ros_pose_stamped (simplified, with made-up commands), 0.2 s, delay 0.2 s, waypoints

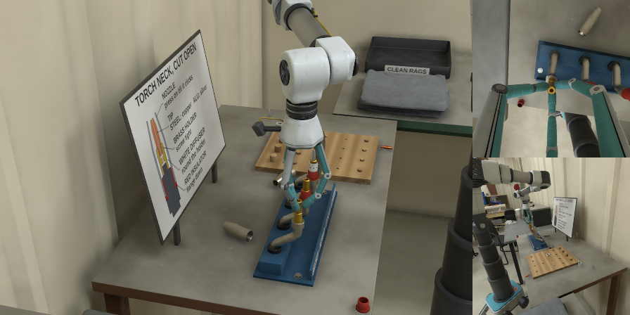R 467 30 167, 0 0 -100, -76 -65 0, 9, tips 0 -11 197, 11 6 199, -7 6 198. Base. Camera 831 1052 869, -20 -86 -48, -97 24 -2
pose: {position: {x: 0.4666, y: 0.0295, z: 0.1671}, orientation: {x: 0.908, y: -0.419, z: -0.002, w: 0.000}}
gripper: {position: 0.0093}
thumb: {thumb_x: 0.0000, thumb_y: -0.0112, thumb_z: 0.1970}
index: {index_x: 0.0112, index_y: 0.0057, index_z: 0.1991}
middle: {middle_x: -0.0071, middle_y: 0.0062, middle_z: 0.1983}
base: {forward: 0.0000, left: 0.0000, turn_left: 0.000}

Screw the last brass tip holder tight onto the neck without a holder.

pose: {position: {x: 0.4674, y: 0.0294, z: 0.1678}, orientation: {x: 0.536, y: -0.844, z: -0.001, w: 0.001}}
gripper: {position: 0.0000}
thumb: {thumb_x: 0.0000, thumb_y: -0.0020, thumb_z: 0.1937}
index: {index_x: -0.0067, index_y: -0.0046, index_z: 0.1919}
middle: {middle_x: 0.0076, middle_y: -0.0039, middle_z: 0.1913}
base: {forward: 0.0001, left: 0.0001, turn_left: 0.000}
